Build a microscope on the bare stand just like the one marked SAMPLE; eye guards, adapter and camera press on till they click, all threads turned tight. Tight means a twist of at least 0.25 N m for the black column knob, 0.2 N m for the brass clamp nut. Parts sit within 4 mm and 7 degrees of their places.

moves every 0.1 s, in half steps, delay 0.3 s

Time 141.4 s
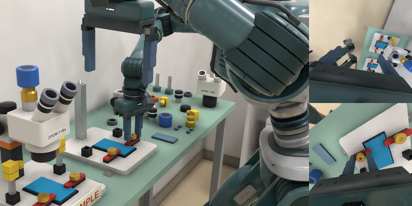C521 R488630523499600500448500415033e508551592 L485550417500600500412500548110e535526370

R500500500500474500500
hold
R500500500500508500500
R500500500500548500500
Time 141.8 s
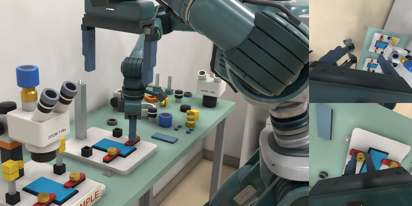C521 R488630523500600500508500400025e508550591 L485550417500600500412500548110e535526370

R500500500500592500500e501504502
R500500500500616500500
R500500500500618500500
R500500500500618500500
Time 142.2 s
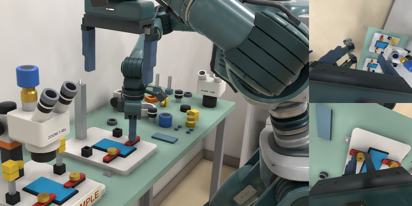C521 R488630523500600500485500401024e508551591 L485550417500600500412500548110e535526370

R500500500500618500500
R500500500500620500500
R500500500500618500500
R501500502500620500500e504508505
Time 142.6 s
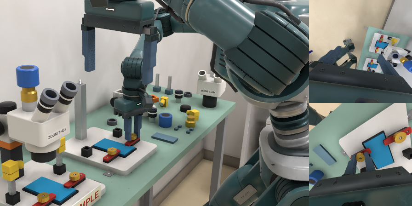C521 R488630522500600500415500447024e509554592 L485550417500600500412500548110e535526370

R501500502500618500500
R501500502500620500500
R500500500500620500500
R501500502500620500500
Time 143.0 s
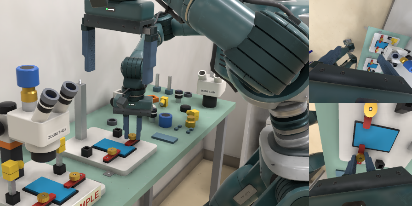C521 R488630522500600500405500530024e510556593 L485550417500600500412500548110e535526370

R501500502500618500500
R501500502502620499500
R500500500502618499500e503512500
R500500500500620500500
